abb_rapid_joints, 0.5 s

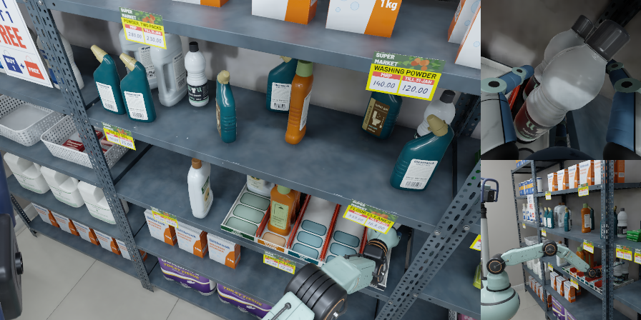R joints 24 67 62 -21 -40 103, 822 -309 126, 98 -18 -10, -18 -98 7, 122, tips 0 -55 147, 65 39 148, -66 39 147. Torso joints 313. Base. Camera -38 -141 1071, 66 30 -69, 41 -91 0
MoveAbsJ [23.8,67.3,62.0,-20.8,-40.1,103.0], vmax, fine, tool0;
g_MoveTo 121.9;
Set_thumb [0.0,-55.0,146.7];
Set_index [64.9,38.6,147.5];
Set_middle [-65.8,38.7,147.4];
Set_torso [313.2];
Set_base [0.0,0.0,0.0];

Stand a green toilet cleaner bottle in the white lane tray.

MoveAbsJ [24.3,64.4,68.7,-20.1,-43.9,101.6], vmax, fine, tool0;
g_MoveTo 126.6;
Set_thumb [0.0,-52.8,146.2];
Set_index [69.4,40.0,146.5];
Set_middle [-69.8,40.3,146.5];
Set_base [0.0,-0.1,0.0];
